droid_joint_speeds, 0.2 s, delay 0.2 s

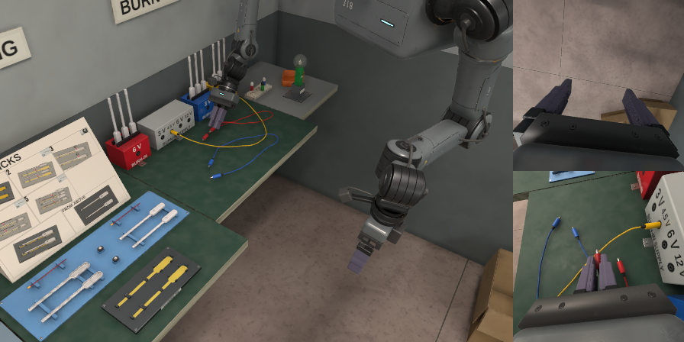R joints 17 78 -97 89 26 9 -117, 276 -466 877, 57 33 -75, 51 -86 0, 11. L joints -27 -8 10 129 37 -100 68, 260 299 987, 9 -13 -99, -89 -46 -2, 94. Torso joints 630. Base. Camera 778 721 1719, -38 -67 -63, -88 48 2

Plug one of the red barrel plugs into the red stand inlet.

[0.00, -0.16, 0.17, 0.19, 0.01, -0.78, 0.41, 1.00, 0.00, 0.00, 0.00, 0.00, 0.00, 0.00, 0.00, 0.00, 0.000, 0.000, 0.000, 0.00]
